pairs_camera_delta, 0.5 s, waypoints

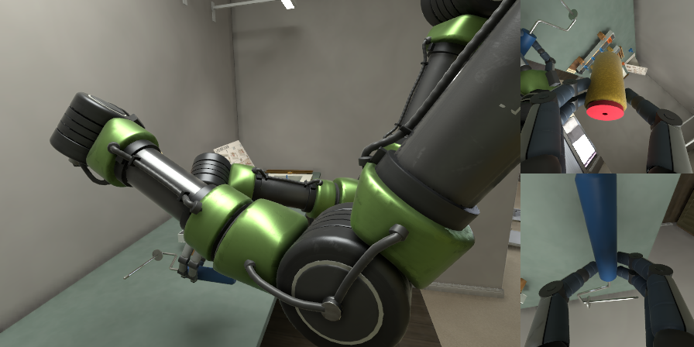R -144 210 665, -31 93 20, -25 12 -96, 22, tips 0 -20 144, 12 19 146, -12 19 146. L -228 -22 620, 10 38 92, -53 -76 38, 42, tips 0 30 145, 12 -29 146, -12 -30 146. Base. Camera 507, -4 -97 -23

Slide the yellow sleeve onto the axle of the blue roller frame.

R: position x=+7 y=-29 z=+49 rotation rx=-16.6 ry=-7.8 rz=+15.5 grip=-15 thumb thumb_x=+0 thumb_y=+31 thumb_z=-16 index index_x=+0 index_y=-26 index_z=-11 middle middle_x=+0 middle_y=-27 middle_z=-12 | L: position x=+29 y=-3 z=+27 rotation rx=-0.2 ry=+0.0 rz=-0.3 grip=-15 thumb thumb_x=+0 thumb_y=-32 thumb_z=-12 index index_x=+0 index_y=+27 index_z=-9 middle middle_x=+0 middle_y=+29 middle_z=-11 | base forward=+0 left=+1 turn_left=+0.0
